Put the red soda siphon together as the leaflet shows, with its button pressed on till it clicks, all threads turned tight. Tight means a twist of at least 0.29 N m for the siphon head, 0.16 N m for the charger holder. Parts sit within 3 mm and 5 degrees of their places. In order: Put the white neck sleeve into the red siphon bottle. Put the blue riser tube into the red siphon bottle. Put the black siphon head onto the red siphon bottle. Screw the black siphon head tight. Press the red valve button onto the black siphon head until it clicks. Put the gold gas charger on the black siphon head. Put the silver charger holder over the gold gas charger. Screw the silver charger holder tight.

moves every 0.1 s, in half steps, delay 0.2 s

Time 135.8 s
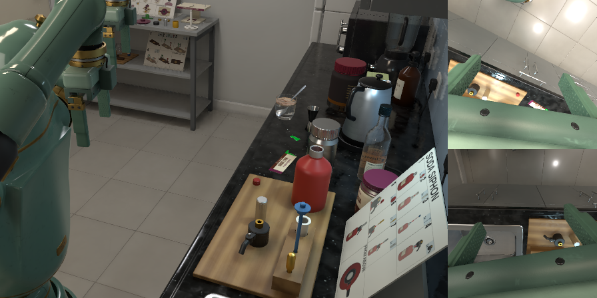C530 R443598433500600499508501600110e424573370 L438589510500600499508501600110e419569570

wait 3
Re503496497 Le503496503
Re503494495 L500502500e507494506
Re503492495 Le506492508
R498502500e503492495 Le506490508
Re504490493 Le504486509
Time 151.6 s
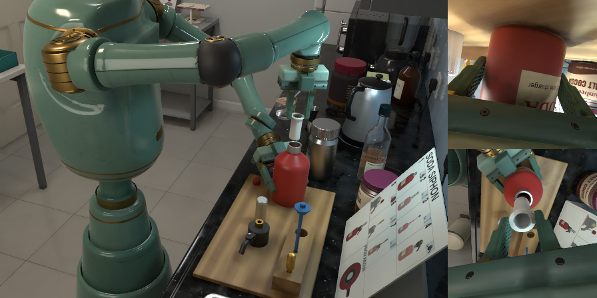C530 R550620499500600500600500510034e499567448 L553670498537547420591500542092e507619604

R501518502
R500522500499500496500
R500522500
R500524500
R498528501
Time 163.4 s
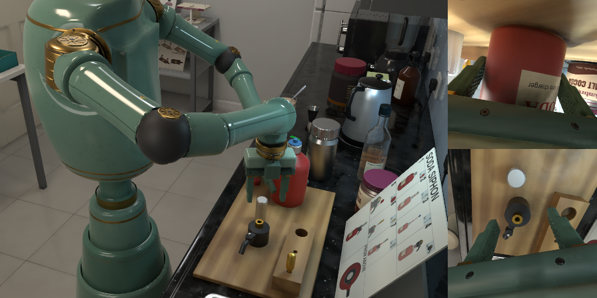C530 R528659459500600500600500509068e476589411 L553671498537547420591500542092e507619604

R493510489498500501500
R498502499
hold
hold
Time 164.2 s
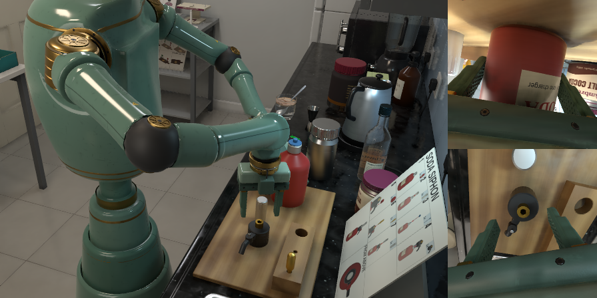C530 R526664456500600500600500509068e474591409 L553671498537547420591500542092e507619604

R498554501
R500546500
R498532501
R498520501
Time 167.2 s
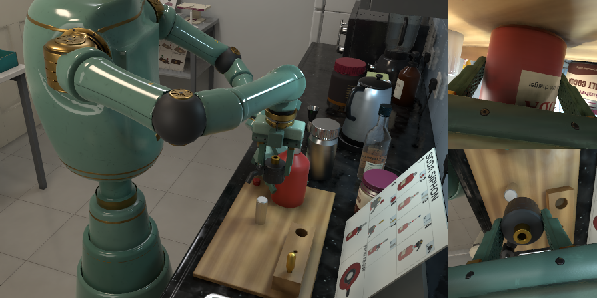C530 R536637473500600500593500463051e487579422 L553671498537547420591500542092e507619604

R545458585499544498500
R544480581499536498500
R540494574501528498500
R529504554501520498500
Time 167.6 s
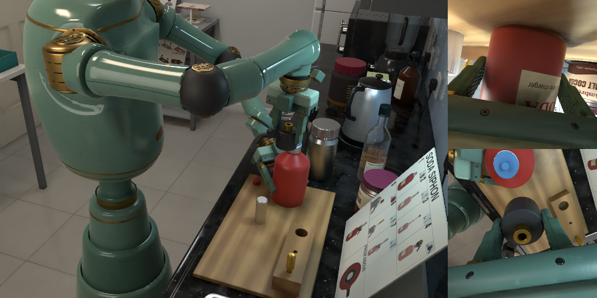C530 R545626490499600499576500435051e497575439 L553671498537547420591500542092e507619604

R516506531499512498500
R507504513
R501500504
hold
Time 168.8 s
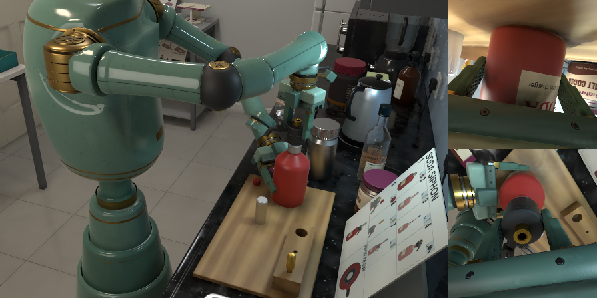C530 R551633500500600500567500426051e500580448 L553671498537547420591500542092e507619604

R498514501
R500512500
R500510500
hold
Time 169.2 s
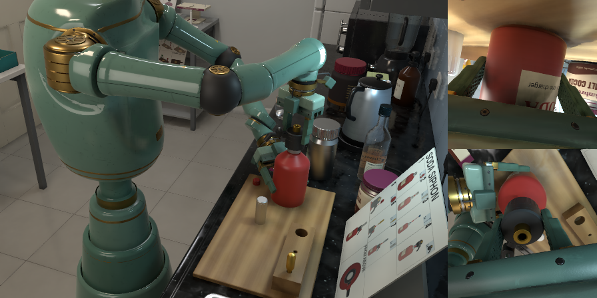C530 R551637500500600500567500426051e500582449 L553671498537547420591500542092e507619604

R498502499
hold
hold
R500502500500510500500 L498496501
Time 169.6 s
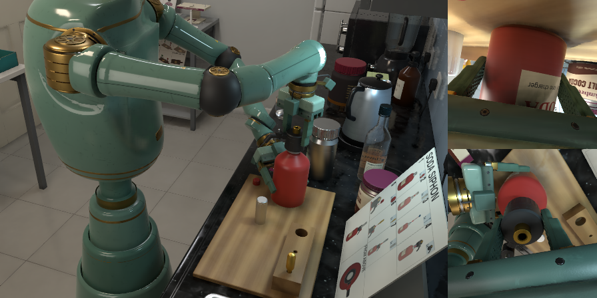C530 R551637500500600500567500426051e500583448 L553671498537547420591500542092e507619604

R500502500500524500500
R498502501500546500500
R498504501500568500500
R498504501500590500500
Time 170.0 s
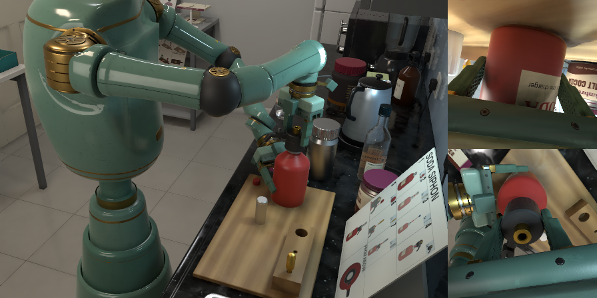C530 R551637500500600500553500415051e500583449 L553671498537547420591500542092e507619604

R498504501502604499500
R498504501502612499500e499528502
R498504501502612499500
R498504501502612499500e498516501
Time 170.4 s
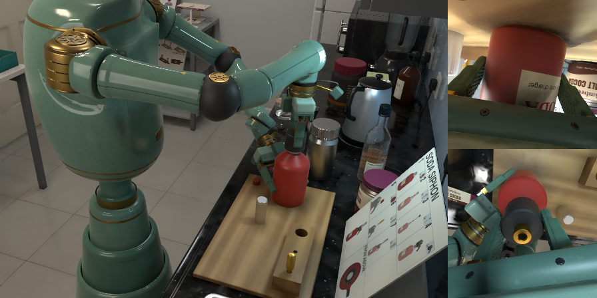C530 R551637500500600500485500401051e499587449 L553671498537547420591500542092e507619604

R500504500502610499500e500502500
R500504500502612499500
R498504501502614499500e499506498
R498504501502612499500e498502494
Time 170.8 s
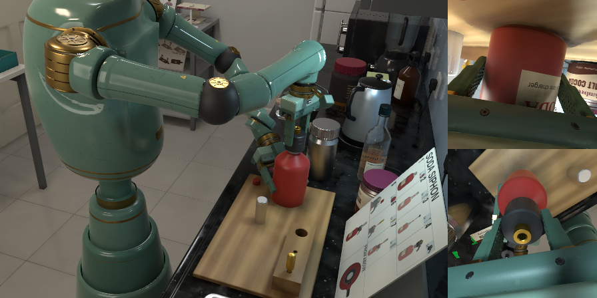C530 R551637500500600500418500443051e499588449 L553671498537547420591500542092e507619604

R500504500502610499500
R500504500502612499500e499504498
R498504501502612499500
R498504501500612500500e500502500
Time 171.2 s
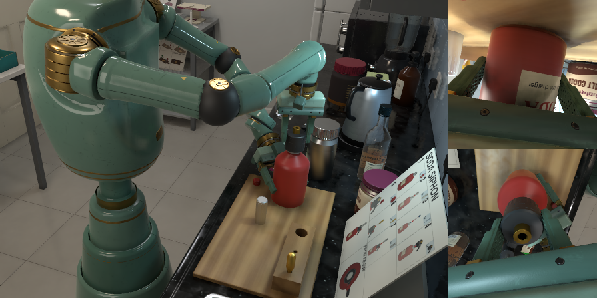C530 R551637500500600500402500520051e499589449 L553671498537547420591500542092e507619604

R498504501500610500500
R498504501500600500500
R498504501500580500500
R498504501502558499500
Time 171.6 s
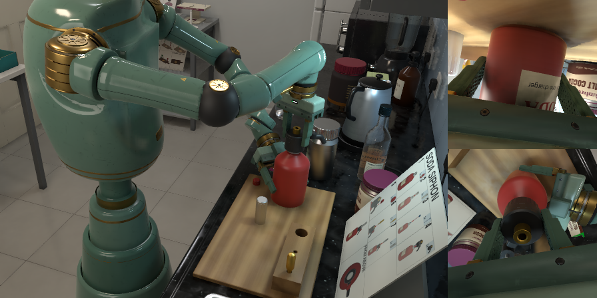C530 R551637500500600500444500583051e499590450 L553671498537547420591500542092e507619604

R498504501502538499517
R498504501500518500500
hold
R498498501
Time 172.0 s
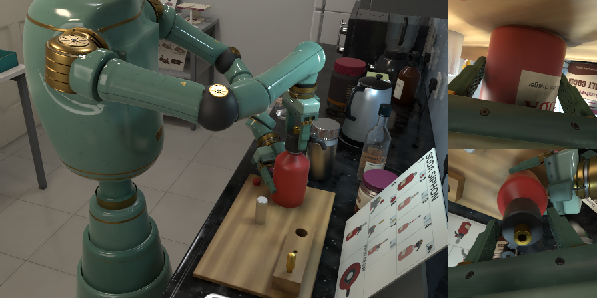C530 R551638500500600500471500596068e499592450 L553671498537547420591500542092e507619604

R498496501
R498488501
R498476501
R498466501
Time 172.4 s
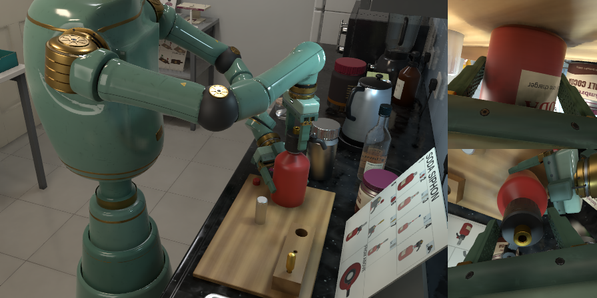C530 R551637500500600500471500596068e499591450 L553671498537547420591500542092e507619604

R498460501500498500500
R498464501500490500500
R498472501500478500500
R498486499500454500500
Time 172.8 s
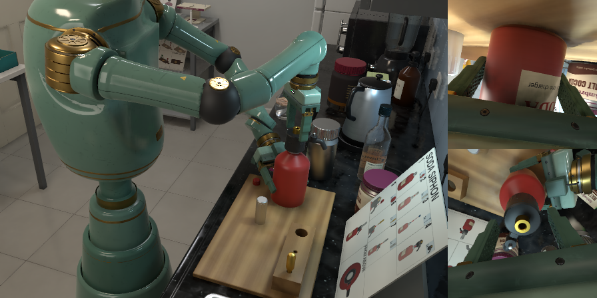C530 R551630500500600500468500595068e500587450 L553671498537547420591500542092e507619604

R498494499500432500500
R498498501500412500500
R498496501500398500500
R498498501500390500500
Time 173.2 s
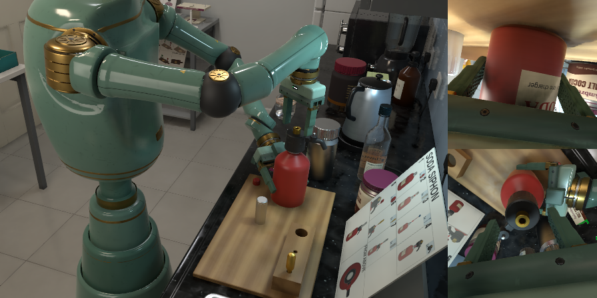C530 R551628500500600500430500571068e500583449 L553671498537547420591500542092e507619604

R500498500499388498500
R500498500499390498500
R498496501500388500500
R498498501500388500500
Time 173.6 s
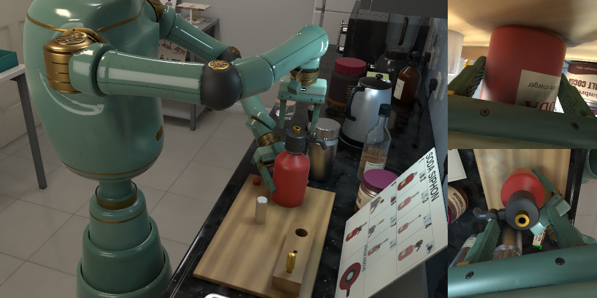C530 R551628500500600500400500499068e500578448 L553671498537547420591500542092e507619604

R498498501500388500500
R498498499499388498500
R498498501499388498500
R498498501499388498500e500490500
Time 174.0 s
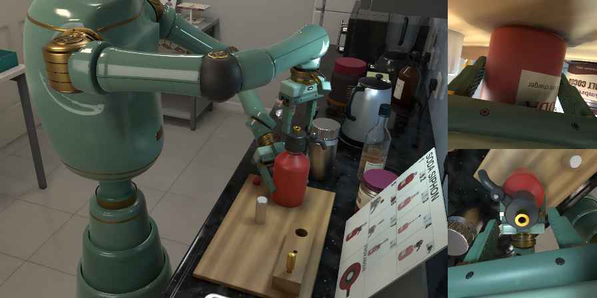C530 R551628500500600500433500426068e500574448 L553671498537547420591500542092e507619604

R498496501500388500500
R498498501500390500500
R500498500499390498500
R498498501499388498500
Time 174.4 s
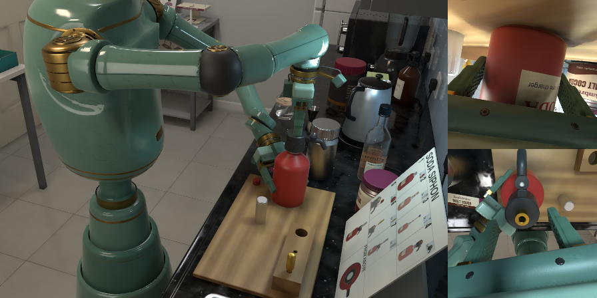C530 R551628500500600500508500400068e499571448 L553671498537547420591500542092e507619604

R498498501500388500500
R498496501500388500500
R498498501500390500500
R498498501499388498500
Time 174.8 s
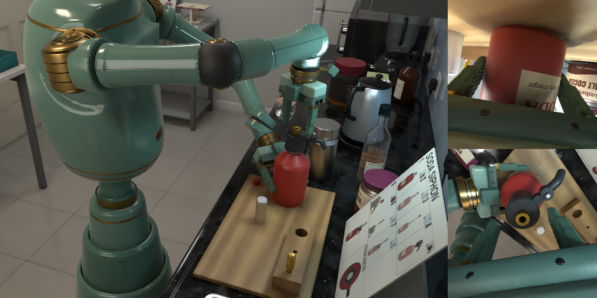C530 R551628500500600500578500437068e499568449 L553671498537547420591500542092e507619604

R500498500499386498500
R498498499500388500500
R498500501500388500500
R498508501500390500500
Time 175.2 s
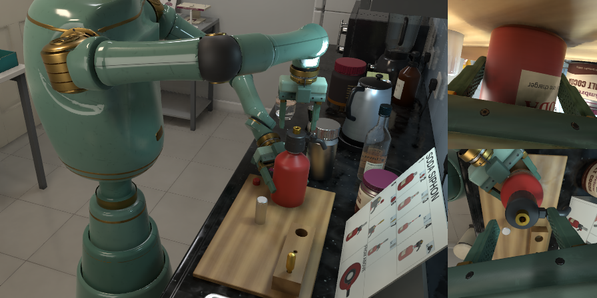C530 R551628500500600500599500514068e499565449 L553671498537547420591500542092e507619604

R498518501499390498500
R498530501499402498500
R498538501498420501500
R498534501498444501500
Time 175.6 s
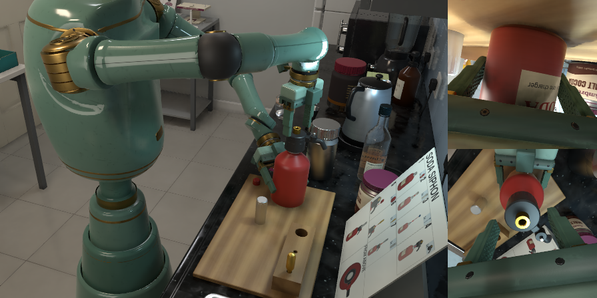C530 R551632500500600500561500579068e499566449 L553671498537547420591500542092e507619604

R500524500500466500500
R500512500500484500500
R498504501500494500500
hold
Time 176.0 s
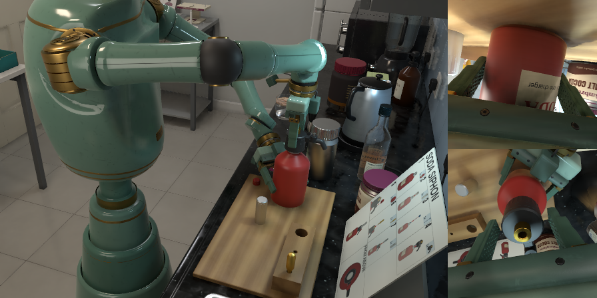C530 R551637500500600500535500594068e500568450 L553671498537547420591500542092e507619604

hold
R498498501500502500460
R498498501500502500460
R498498501500500500460
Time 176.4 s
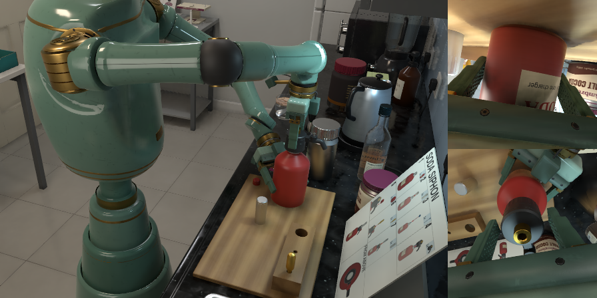C530 R551637500500600500535500594067e500568450 L553671498537547420591500542092e507619604

R498498501500500500490
R498498501500502500490
R498498501500510500490
R498498501500524500500
R498498501500548500500e498510494
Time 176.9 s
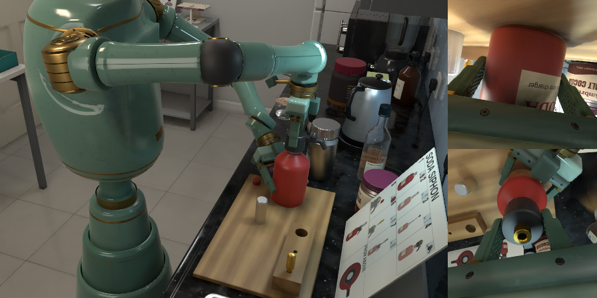C530 R551637500499600500538500593052e500568450 L553671498536547420591500542092e507619604

R498498499502570499500
R498498499502592499500
R498498501500608500500
R498498501500614500500
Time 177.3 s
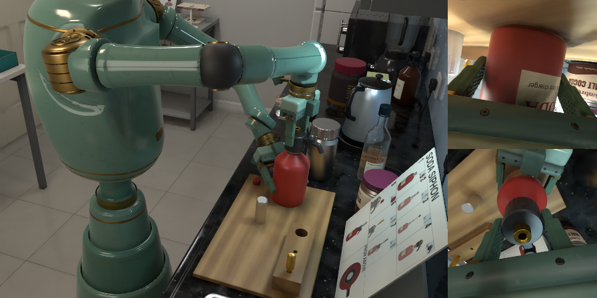C530 R551637500500600500576500565052e500570449 L553670498537547420591500542092e507619604

R499498502502616499500
R498498501502614499500
R498500501502614499500
R498500501502616499500e501520496
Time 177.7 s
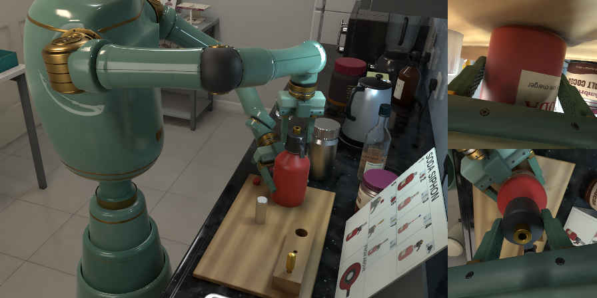C530 R551637500500600500599500487052e500572449 L553670498537547420591500542092e507619605

R498498501502614499500
R498498501502616499500
R498498501502616501500
R498498501502614501500
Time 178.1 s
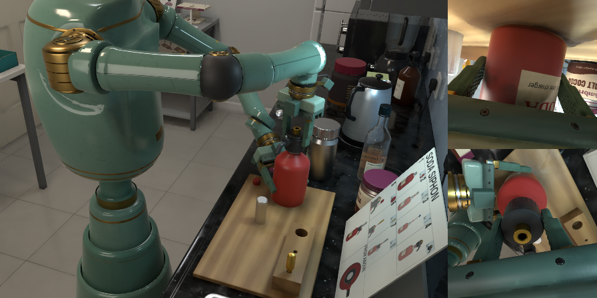C530 R551638500500600500555500417052e500575448 L553670498537547420591500542092e507619604

R498498501500614500500
R498500501500614500500
R498500501502614499500e499524498
R498500501502616499500
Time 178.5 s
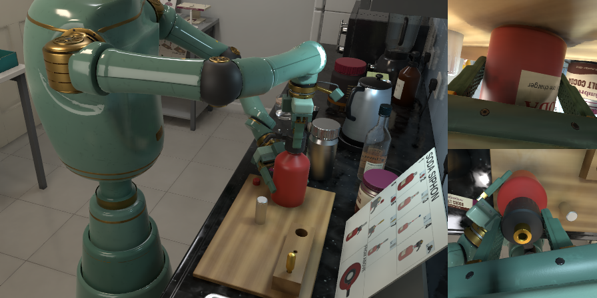C530 R551638500500600499475499403052e500578448 L553670498537547420591500542092e507619604

R498500501502616499500
R498500501502614499500
R498500501502614499500
R498500501502616499500
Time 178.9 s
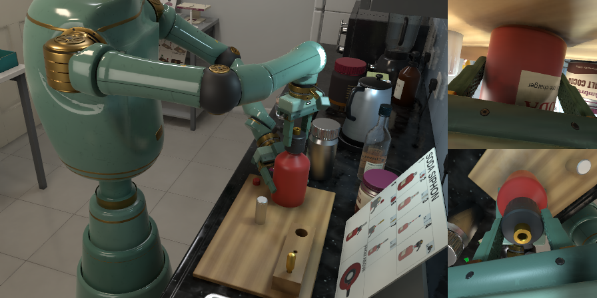C530 R551638500500600500407499464052e500582448 L553670498537547420591499542092e507619604

R498500501502614499500
R498500501502614499500e498528501
R500500500500614500500
R500500500500600500500
